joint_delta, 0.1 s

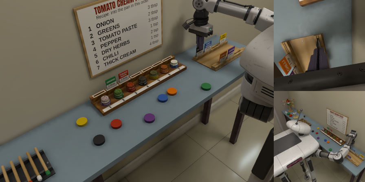R joints 77 105 -79 95 107 -103 111, 680 -231 787, -7 0 -100, 100 1 -7, 3. Torso joints 365. Base. Camera 16 618 1379, 65 -43 -63, -61 -79 -8

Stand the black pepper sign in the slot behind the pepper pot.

R500502502498502498499497 B500500500
